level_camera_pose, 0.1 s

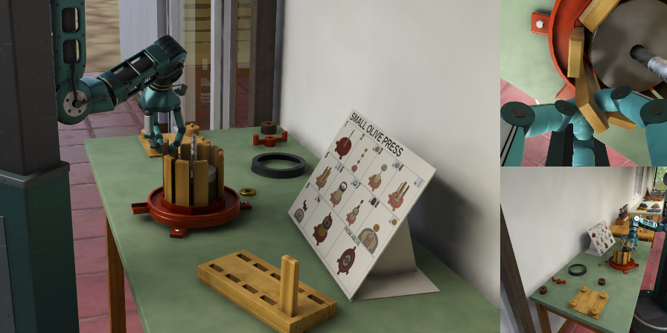R -194 552 1606, 5 100 -2, 48 -4 -87, 5, tips 0 -6 148, 16 10 152, -6 3 149. Base. Camera 723, 1 35 94, 100 -3 0
R451638651505600498548496413005t500500500i500500500m500500500 B500500500

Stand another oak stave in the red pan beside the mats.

R451640651505600498548496412029t500522484i462478467m530483471
